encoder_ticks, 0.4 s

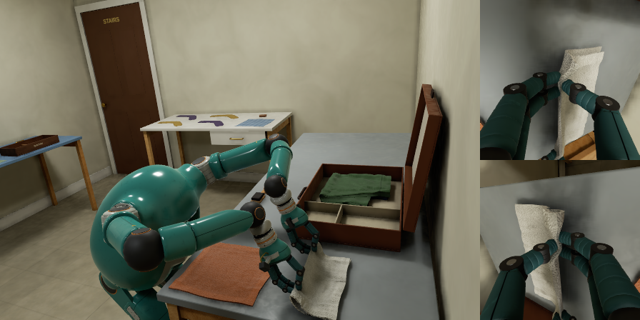R joints 128 65 -86 106 -102 73 68, 611 -129 855, 45 3 -89, -89 -8 -45, 0, tips 0 -11 145, 12 4 146, -12 4 146. L joints 134 53 -91 102 -101 76 85, 600 63 856, 44 3 -90, 89 6 44, 0, tips 0 10 145, 12 -6 146, -12 -5 145. Torso joints 312. Base. Camera 916 -888 1506, -47 82 -31, 88 46 -10
3500,2791,1069,3256,884,2876,2820,0,0,-11,145,12,4,146,-12,4,146,3576,2652,1010,3211,898,2915,3012,0,0,10,145,12,-6,146,-12,-5,145,312,0,0,2048

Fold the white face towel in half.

3482,2820,1059,3344,829,2863,2892,0,0,22,124,12,-22,131,-12,-21,130,3564,2661,999,3294,845,2918,3095,0,0,-23,124,12,18,132,-12,18,132,312,0,0,2048
